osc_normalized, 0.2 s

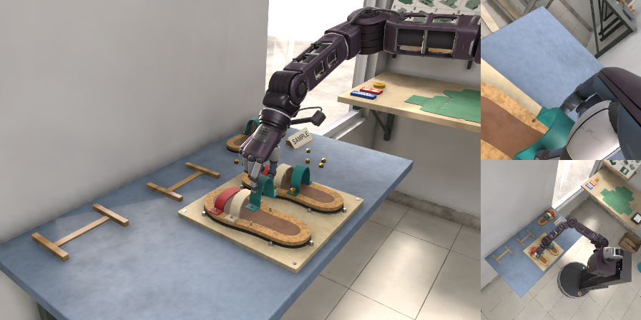R 561 -14 104, 0 1 -100, 51 86 1, 27, tips 12 11 104, 12 64 105, 5 38 53, -9 35 47, -18 35 43. Base. Camera 521 714 513, 10 -89 -44, -99 -12 2

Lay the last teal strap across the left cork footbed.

[-0.001, 0.028, -0.090, -0.003, -0.003, 0.007, 0.72, 0.000, 0.000, 0.000, 0.000, 0.000, 0.000, 0.000, 0.000, 0.000, 0.000, 0.000, 0.000, 0.000, 0.000, 0.000, 0.000, 0.000, 0.000]
